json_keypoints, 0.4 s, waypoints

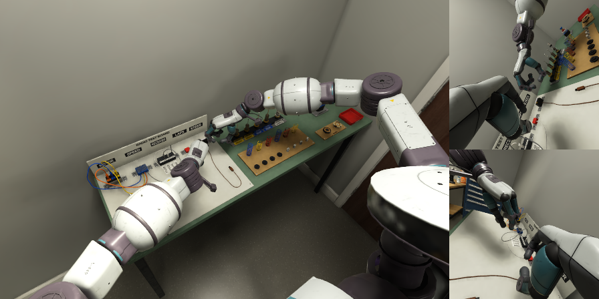R 810 -72 927, -4 28 -96, 46 86 23, 9, tips 24 37 133, 26 79 135, 9 54 92. L 764 66 958, 52 -6 -85, -56 72 -40, 9, tips 22 -37 153, 23 -79 155, 9 -54 93. Base. Camera 178 356 1769, 52 -39 -76, -55 -83 5
{"right": {"points": [814.9, -105.8, 1041.7, 803.3, -84.2, 923.4, 816.3, -59.6, 930.1], "thumb": [24.0, 37.2, 133.4], "index": [26.4, 78.5, 135.1], "middle": [9.0, 54.0, 92.5]}, "left": {"points": [701.7, 74.1, 1060.0, 755.7, 76.7, 952.0, 771.8, 56.0, 963.3], "thumb": [21.6, -37.4, 153.4], "index": [23.3, -78.5, 154.7], "middle": [8.9, -54.2, 93.0]}, "base": [0.0, 0.0, 0.000]}

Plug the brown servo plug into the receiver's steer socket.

{"right": {"points": [813.1, -100.1, 1025.5, 778.9, -93.7, 909.7, 786.8, -66.0, 912.5], "thumb": [24.0, 37.0, 133.4], "middle": [9.0, 54.0, 92.6]}, "left": {"points": [613.1, -1.9, 1032.9, 695.1, 13.1, 945.4, 703.3, -12.9, 953.3], "thumb": [21.5, -37.7, 153.2], "index": [23.2, -78.5, 154.6], "middle": [8.8, -54.2, 93.2]}, "base": [0.0, 0.1, 0.000]}
